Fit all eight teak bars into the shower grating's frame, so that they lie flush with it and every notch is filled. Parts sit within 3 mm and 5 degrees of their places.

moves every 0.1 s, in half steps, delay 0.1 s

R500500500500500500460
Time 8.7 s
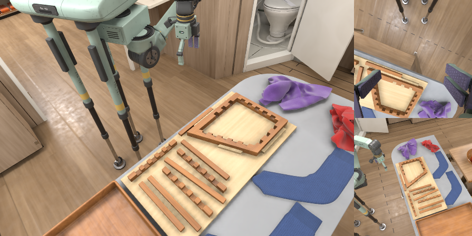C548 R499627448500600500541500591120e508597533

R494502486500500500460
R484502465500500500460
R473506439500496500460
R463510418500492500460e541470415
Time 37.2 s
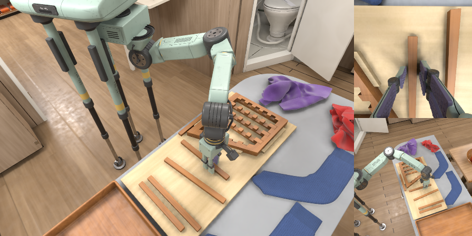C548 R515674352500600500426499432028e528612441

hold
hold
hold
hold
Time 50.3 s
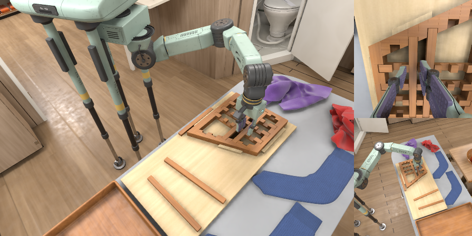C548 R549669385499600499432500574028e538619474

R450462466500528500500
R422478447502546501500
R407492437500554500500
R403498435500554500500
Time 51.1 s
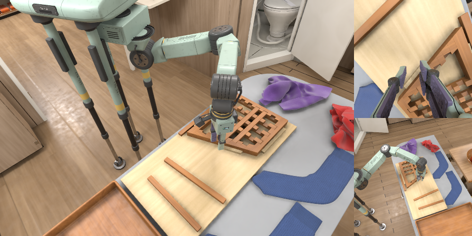C548 R519662364499600500486500599028e533616452

R405500436498554499500
R403500435497556501500
R405500436499554502500
R403500435500554500500
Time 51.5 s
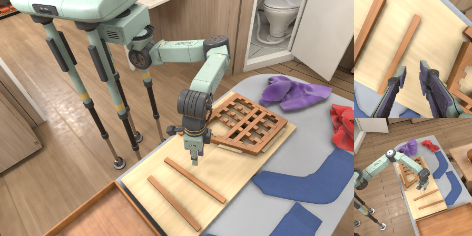C548 R498662350500600500527500596028e525617434

R403502435498554499500
R410504438498552499500
R425506448497544501500
R447508464497530501500
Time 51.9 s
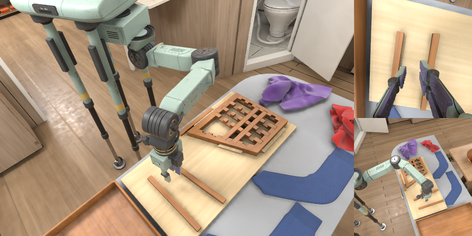C548 R478662336500600501563499578028e513617417

R473506482497516501500
R490504493
hold
hold
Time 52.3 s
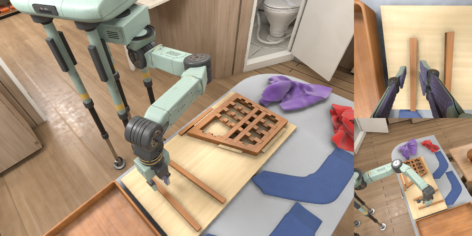C548 R470663331500600500574500567028e507618412

R502522501
R502544501501500498500
R503550499
R501538498
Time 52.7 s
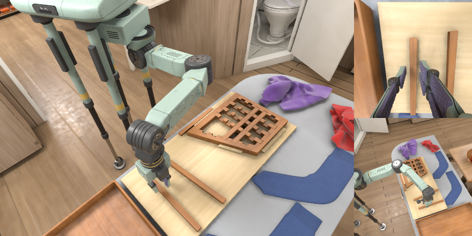C548 R470668331500600500574500568028e508621412

R500524500
R500510500
hold
hold
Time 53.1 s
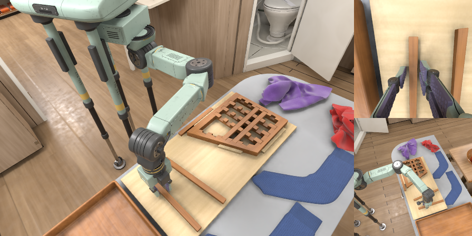C548 R470674331500600500574500568028e509623412

R500500500500500500472
hold
hold
hold
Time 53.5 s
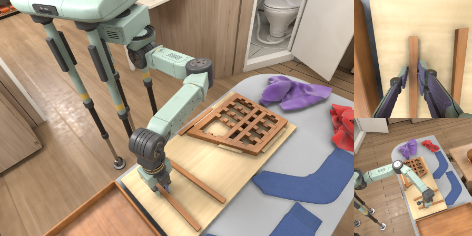C548 R470674331500600500574500568018e509623412

hold
hold
hold
hold
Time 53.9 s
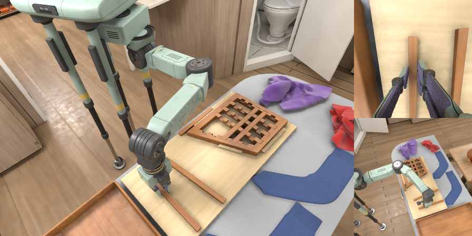C548 R470674331500600500574500568017e509623412

hold
hold
R504472505500496500500
R513446514500490500500
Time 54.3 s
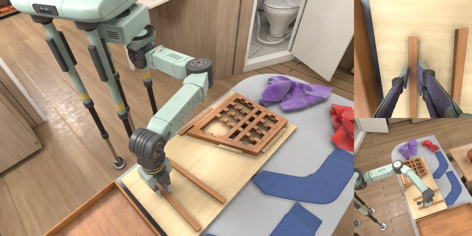C548 R470673331500600500573500568017e509623412

R537442537500474500500
R558454561500456500500
R576472575500446500500e565490576
R577490578502444501500e561498578
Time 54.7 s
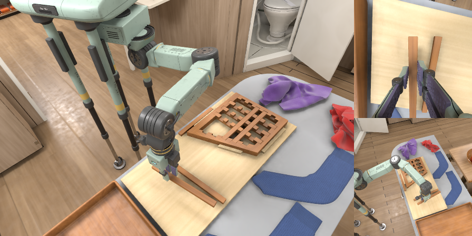C548 R479662340501600499556500583017e515617419

R581500579502442501500
R575500577502444501500
R575500577503444499500
R577500578503444499500
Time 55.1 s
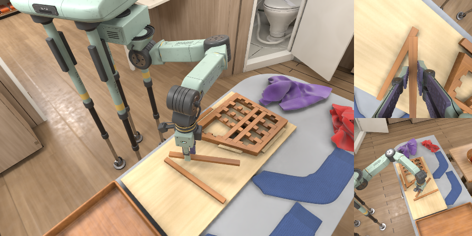C548 R496661357500600499516501599017e527617438

R579500579500444500500
R580500581500442500500
R577500578503444499500
R577500578503442499500
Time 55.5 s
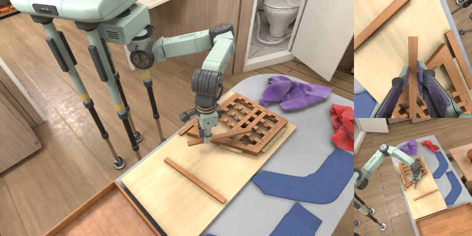C548 R513662374501600500474501597017e534615458

R575504577503444499500
R573508573500448500500
R559522557500458500500
R537530537501472498500
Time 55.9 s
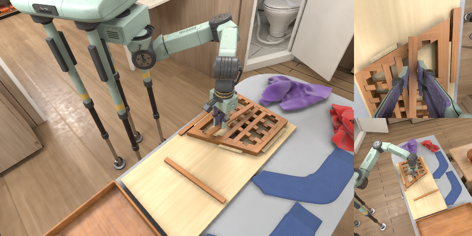C548 R528663390501600500439500579017e537615476

R516522517503488499500
R504508505
hold
hold
